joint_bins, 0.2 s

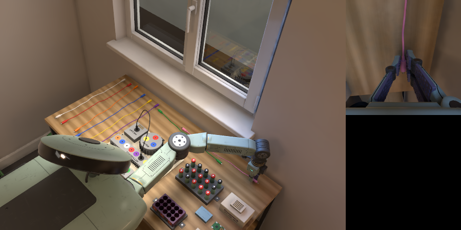R joints -11 96 95 62 87 85 -140, 864 -221 814, 10 0 -100, 100 -1 10, 12. Torso joints 617. Base. Camera -104 -537 2170, 52 47 -71, 70 -71 4

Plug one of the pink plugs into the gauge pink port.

117 139 125 148 125 138 139 20 128 128 128 128
